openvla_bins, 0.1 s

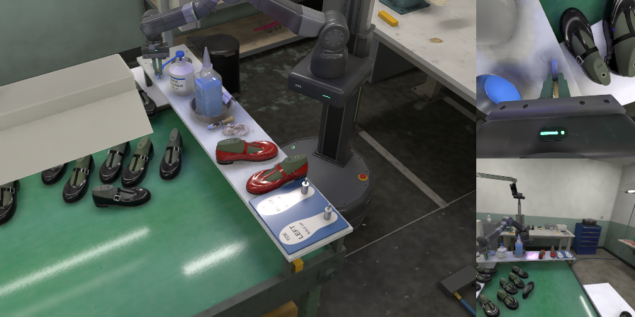R -338 -368 2174, 3 81 58, -99 9 -8, 9. Base. Camera 1243, -1 -72 -69

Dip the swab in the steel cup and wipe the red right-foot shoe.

128 128 128 128 128 128 72 128 128 128
